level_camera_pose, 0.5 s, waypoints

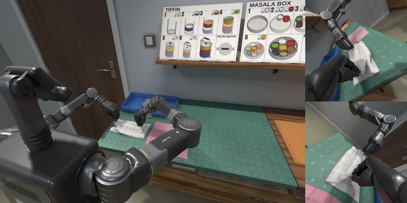R -125 682 773, -9 99 6, -95 -10 28, 0, tips 14 41 125, 21 53 126, 4 51 126, -13 47 122, -27 49 110. L -305 680 839, 11 99 0, -95 11 28, 0, tips 13 -50 123, 22 -56 127, 4 -53 124, -13 -47 122, -28 -49 109. Base. Camera 1509, -4 55 83, 100 7 0
R469671443491599506405490528000t500500500i500500500m500500500r500500500l500500500 L424670460511599500405511528000t500500500i500500500m500500500r500500500l500500500 B500500500

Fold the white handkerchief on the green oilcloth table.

R470676448491599504405490529000t503525489i499484493m500493496 L425676465510599497404510528001t505479490i498518493m500504498r501500500
